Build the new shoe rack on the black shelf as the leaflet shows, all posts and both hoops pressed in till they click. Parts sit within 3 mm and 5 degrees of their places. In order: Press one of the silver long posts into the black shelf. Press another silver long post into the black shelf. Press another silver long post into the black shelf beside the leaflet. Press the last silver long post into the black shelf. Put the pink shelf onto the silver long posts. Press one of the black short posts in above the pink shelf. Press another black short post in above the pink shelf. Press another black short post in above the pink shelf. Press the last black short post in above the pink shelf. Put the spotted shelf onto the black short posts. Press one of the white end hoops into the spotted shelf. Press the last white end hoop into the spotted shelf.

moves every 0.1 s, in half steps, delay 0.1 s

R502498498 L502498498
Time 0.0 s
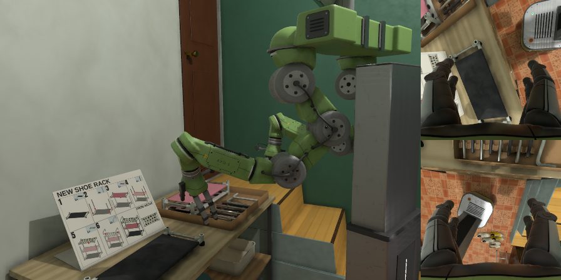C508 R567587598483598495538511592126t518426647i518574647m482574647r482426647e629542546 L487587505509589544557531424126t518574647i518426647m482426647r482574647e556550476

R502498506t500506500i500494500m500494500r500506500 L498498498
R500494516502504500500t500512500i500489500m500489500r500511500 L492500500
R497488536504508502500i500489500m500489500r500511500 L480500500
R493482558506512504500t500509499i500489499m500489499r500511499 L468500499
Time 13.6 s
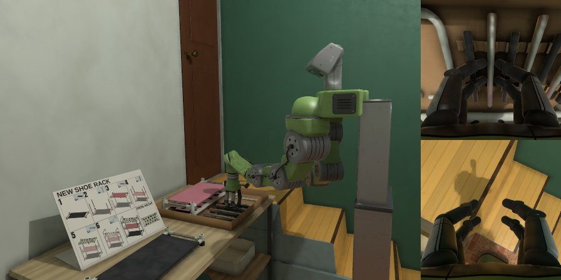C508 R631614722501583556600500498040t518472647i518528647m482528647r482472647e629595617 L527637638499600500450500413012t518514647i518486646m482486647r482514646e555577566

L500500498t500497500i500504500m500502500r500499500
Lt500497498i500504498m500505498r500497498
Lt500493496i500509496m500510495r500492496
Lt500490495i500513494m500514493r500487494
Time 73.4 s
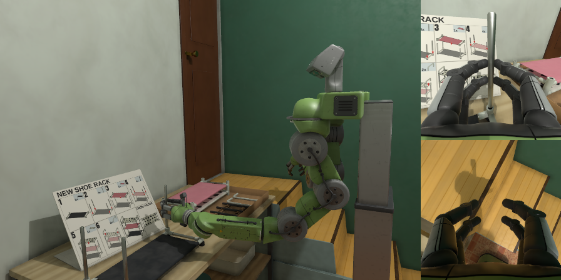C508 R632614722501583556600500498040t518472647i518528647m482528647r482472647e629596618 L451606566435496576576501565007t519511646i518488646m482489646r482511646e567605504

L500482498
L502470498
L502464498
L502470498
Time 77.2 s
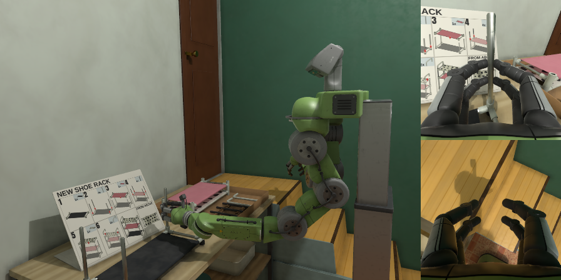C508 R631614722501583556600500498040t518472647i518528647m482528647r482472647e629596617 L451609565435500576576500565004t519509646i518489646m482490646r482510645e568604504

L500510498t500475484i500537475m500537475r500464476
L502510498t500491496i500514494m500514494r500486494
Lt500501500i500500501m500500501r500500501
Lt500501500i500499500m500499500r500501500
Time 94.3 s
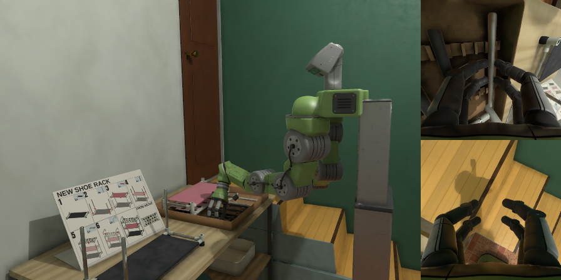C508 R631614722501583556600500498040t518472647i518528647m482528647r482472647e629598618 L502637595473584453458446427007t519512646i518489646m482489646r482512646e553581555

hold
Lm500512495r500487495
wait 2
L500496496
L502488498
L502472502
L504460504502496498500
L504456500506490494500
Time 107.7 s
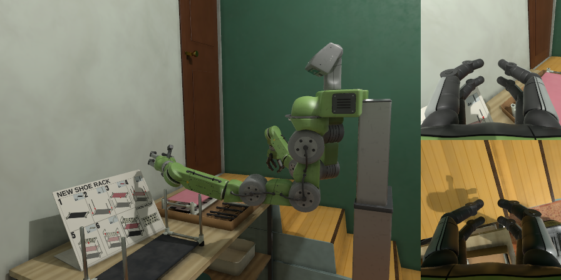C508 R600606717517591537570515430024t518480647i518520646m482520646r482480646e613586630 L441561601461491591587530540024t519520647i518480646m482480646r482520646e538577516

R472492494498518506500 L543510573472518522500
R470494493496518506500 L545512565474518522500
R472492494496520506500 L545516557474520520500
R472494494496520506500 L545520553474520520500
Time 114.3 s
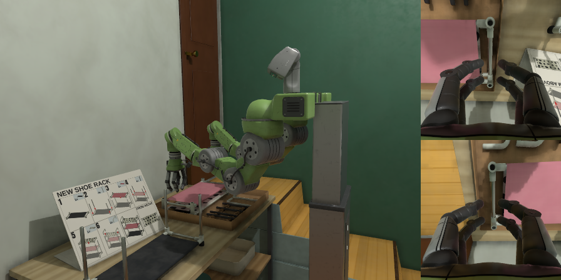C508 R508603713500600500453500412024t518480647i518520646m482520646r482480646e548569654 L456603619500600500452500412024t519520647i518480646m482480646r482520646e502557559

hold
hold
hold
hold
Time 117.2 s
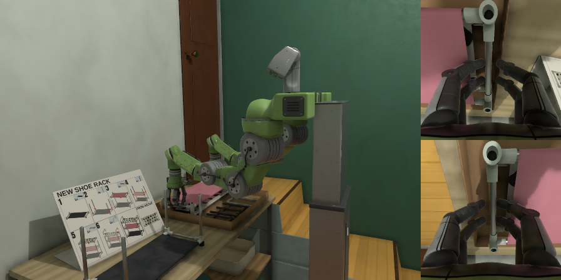C508 R505624713499600500453500412016t518485647i518517646m482517646r482483646e549579651 L456624619500600501454501411017t519516647i518483646m482483646r482517646e503570558

Rt500505500i500496500m500496500 L504502500t500495500i500504500m500504500r500495500
Rt500505500i500496500m500496500r500505500 Lt500495500i500504500m500504500r500495500
Rt500500499i500501500m500495500r500505500 Lt499500500i500504500m500504500r500495500
Rt500500499i500501500m500501500r500505500 Lt500493497i500509497m500510497r500490496
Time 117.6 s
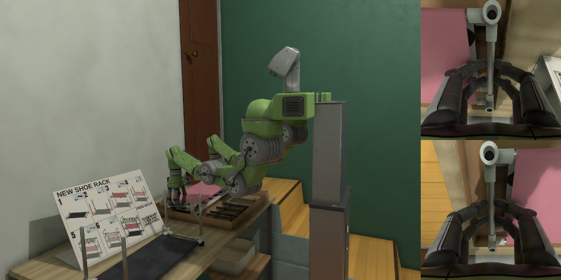C508 R505624713499600500453500411009t518488647i518514646m482514647r482487647e549579651 L456624619500600501454501411009t519512647i518486646m482486647r482512647e503570558

Rt500511496i500488495m500487495r500511495 Lt500479489i500528485m500529484r500472484
R502498498t500525488i500468483m500469482r500529483 L500500496t500468479i500543469m500543469r500458468
R502496498t500534478i500455467m500454466r500543466 L500496494t500466476i500545464m500546463r500455463
R502486500t500534476i500453463m500453462r500543464 L500486492t500468477m500545464r500457465
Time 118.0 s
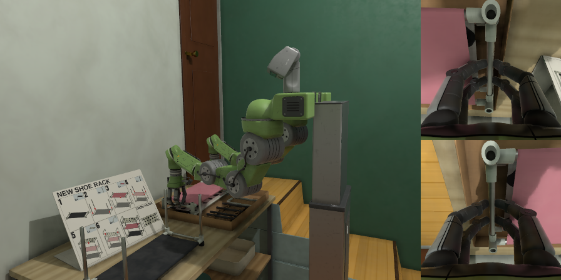C508 R505624713499600500454500411006t518491646i518513646m482513646r482491646e549579651 L456624620500600501454501411005t518509646i518488646m482488646r482509645e503570558

R504476500m500453463r500543465 L500476492
R506460502502500500500r500541466 L498464492t500469479i500545466m500545465r500458467
R506450500i500454464 L498454492i500545465
R504444500 L498448492
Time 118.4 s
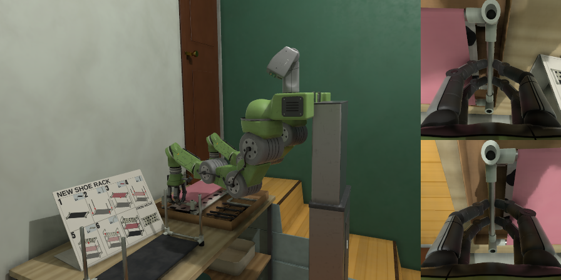C508 R505621713499600499454499411003t518493645i518512646m482512646r482493645e549578652 L456621619500600501454501411003t518507645i518488645m482488646r482508645e503568558

R504446500 L500450494
R504456500 L498460494
R504470500 L500472494
R502482500 L500484494
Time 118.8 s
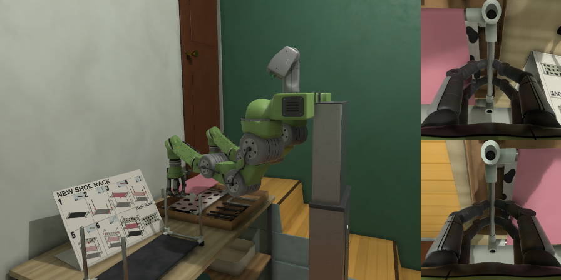C508 R505611713499600500454500411003t518493645i518512645m482512646r482493645e548573653 L456611619500600501454501411003t518507645i518488645m482489645r482508645e503562558

hold
R504494498m500454464r500541467
hold
hold
R504488498 L500488496
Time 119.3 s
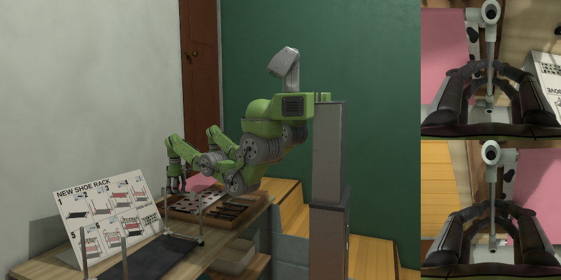C508 R505610713500600500454500411004t518493645i518513646m482513646r482492645e548572653 L456610619500600501454501411004t518508645i518488645m482488646r482508645e503561558

R504476498e498476502 L500476496e496484506
R502462498e498460502 L500464496e496470504
R502448498e498450502 L500452494e498456504
R506442498i500453463m500453463r500540468e498448502 L500444492t500470479i500545464m500545464r500459467e498448504
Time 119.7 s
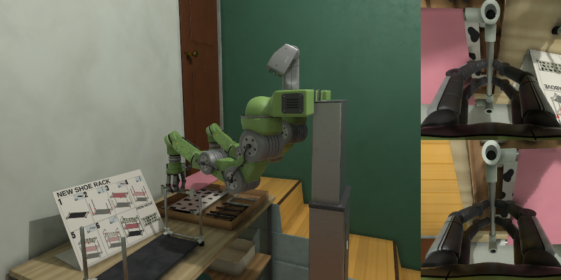C508 R505606713499600500454499411003t518493645i518512645m482512646r482493645e548567653 L456606619500600501454501411003t518507645i518488645m482489645r482508645e503558558

R506434498e498444504 L500436494e496442504
R504440498i500454464m500454464r500540469e498446504 L500442494e496446504
R502446500e498448502 L498450494e496450504
R504448498e498450502 L498452494e496450504
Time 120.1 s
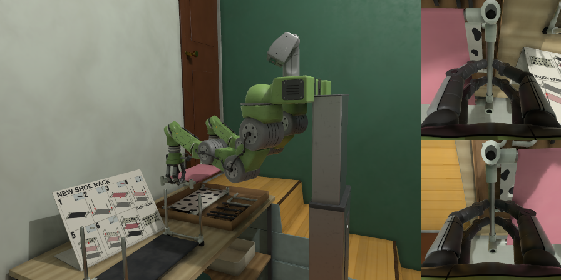C508 R505594713499600500454500411004t518493645i518512646m482512646r482492645e548557653 L456594619500600501454501411004t518508645i518488645m482488646r482508645e503547558

R504448498e498452502 L500452494e498452504
R504448498e498454502 L500450494e498452504
R504452498e498456502 L500454494e498456504
R504452498e498456502 L500454494e498456504
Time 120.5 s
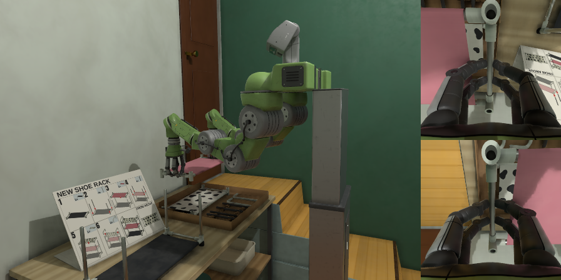C508 R505585713500600500454500411004t518493645i518513646m482513646r482492645e548547653 L456585619500600501454501411004t518508645i518488645m482488646r482508645e503537558

R504454496e498458502 L500458494e498458504
R502454498e498456502 L500456494e498458504
R502456498e498458502 L500458494e498458504
R504464498e498464502 L500466494e498464504
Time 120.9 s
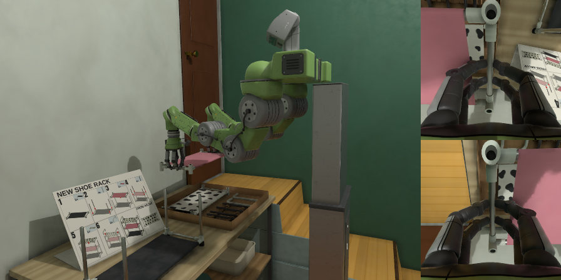C508 R505576713500600500454500411004t518492646i518513646m482513646r482492645e548538653 L456576619500600501454501411004t518508645i518488645m482488646r482509645e503529558

R504476496e500476500 L500480494e498476502
Re498488500
R502494498
hold
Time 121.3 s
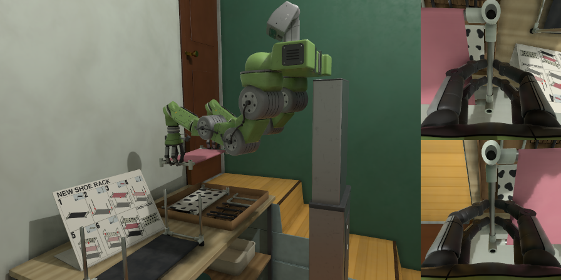C508 R505572713499600500454500411004t518492646i518513646m482513646r482492645e548533653 L456572619500600501454501411004t518508645i518488645m482488646r482509645e503524558

hold
hold
R496490498 L494492494
R488488494 L484490492
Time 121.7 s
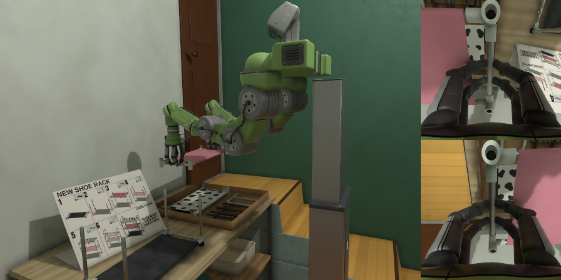C508 R505572713500600500454500411004t518492646i518513646m482513646r482492645e548533653 L456572619500600501454501411005t518508645i518488645m482488646r482509645e503524558

R474486480 L470488477
R463486459i500453463r500540470 L459488457
R457486429 L453488427
R458488405 L452490403
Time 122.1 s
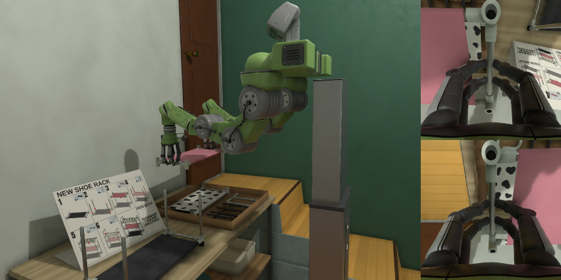C508 R499571710499600500454500411004t518492645i518513646m482513646r482492645e545532651 L450571616500600500454501411004t518508645i518488645m482488646r482509645e500523557

R460490391 L454492389500502502500
R462490389 L456492387
R464492389 L458494385t500470480
R464492391500502498500 L460494387e485514450
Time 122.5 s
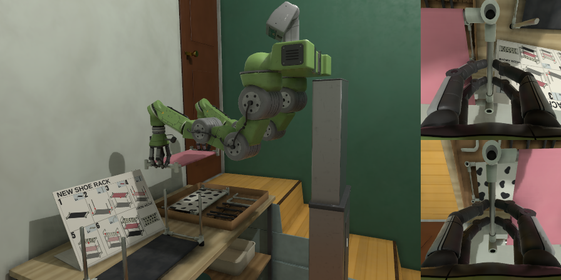C508 R490570689499600501454500411004t518492645i518512646m482512646r482492645e543536639 L440570596500600502453501412004t519508645i518488645m482488646r482508645e498526545

R468492389 L464494387
R474492388 L468492385
R480492384 L476490382
R484488384500502500500 L480488382
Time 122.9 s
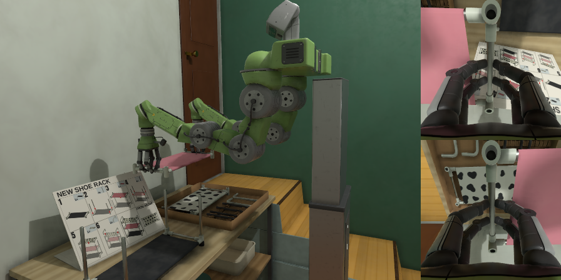C508 R483569666500600501453500412004t518492646i518513646m482513646r482492645e543535625 L433569573500600501453501412004t518508645i518488645m482488646r482509645e497528534

R486488384 L482488382498500500500
R486490386 L482490384
R486494386 L482492384
R488496386 L484496384
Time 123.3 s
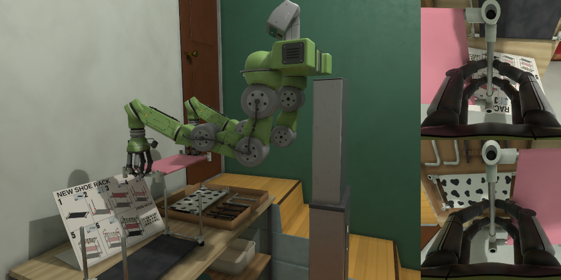C508 R479567642499600501453500412004t518492646i518513646m482513646r482492645e545533613 L428567549500600502452501412005t518509645i518488645m482488646r482509645e497529523

R492498386 L488496384
R494500384 L490498384498502500500
R494500384 L490498382
R494500384500502500500 L490498382
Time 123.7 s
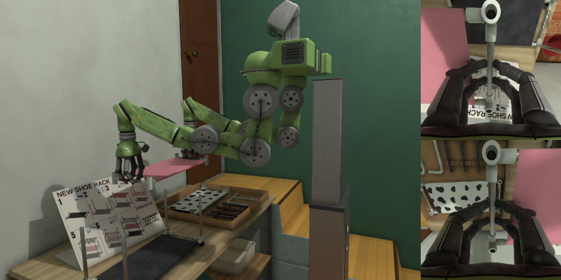C508 R476567618499600501453500412004t518492646i518513646m482513646r482492645e547533602 L425568525500600501452501412005t518508645i518488645m482488646r482509645e497530513

R494500386 L490498384
R494502388 L492500386
R496504396 L492502394
R498508404t500533476i500453462m500453463r500540471 L494506402
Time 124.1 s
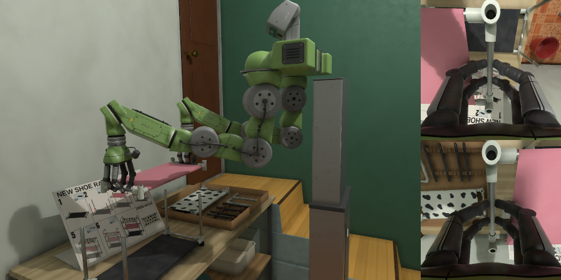C508 R473568594499600501452500412004t518492646i518513646m482513646r482492645e546534593 L422568501501600502451502413005t519508645i518488645m482488646r482509645e495530504

R497514416 L495512414
R499520426 L497518424498500502500m500546463r499458468
R501526436 L497522434
R501528442 L499524438
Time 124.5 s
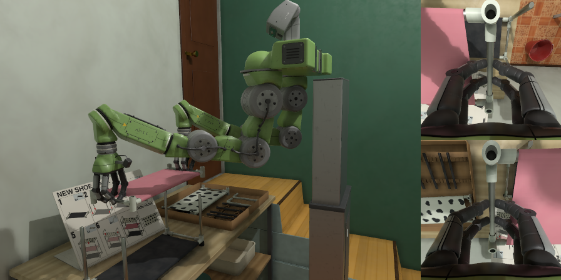C508 R472571575500600501452501412004t518492646i518513646m482512646r482492645e544537586 L420572483501600501451502413005t518508645i518488645m482488646r482509645e492533496

R501526448 L499522446
R501522456500502500500 L501520454
R503514470 L501512468498500502500
R504506482 L500506480
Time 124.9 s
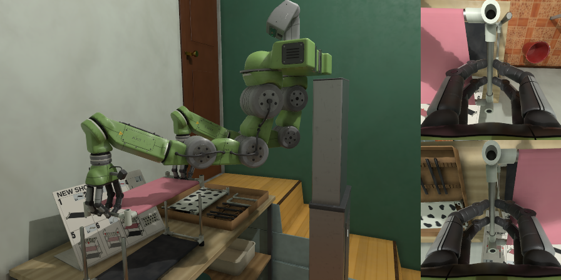C508 R471577564500600501452500412004t518492646i518513646m482512646r482492645e542542581 L420577471501600501451501413005t519508645i518488645m482488646r482509645e491537491

R504502494
L502496498
hold
hold
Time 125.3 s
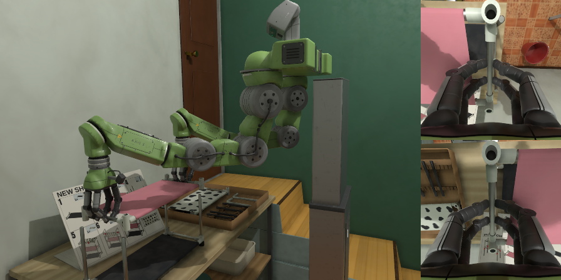C508 R471578561500600500452500412004t518492646i518513646m482513646r482492645e541543580 L419579468500600501451501413005t519508645i518488645m482488646r482509645e490538490

R500500498 L498496494
R498502492 L496498488
R494506486500500500500 L494502482t500470481i499546463m499546462
R494510484e490498492 L492506480
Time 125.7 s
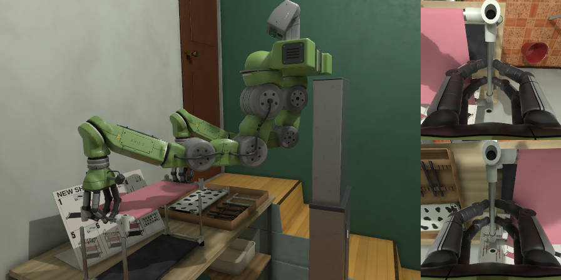C508 R471579560500600500452500412004t518492646i518513646m482513646r482492645e541543579 L419579467500600501451501413005t519508645i518488645m482488646r482509645e490538489

R496510490e496496494 L494506486
R500508498e500498498 L498506494
R504508502e502502500 L502504500
R504508504e502502500 L502504500
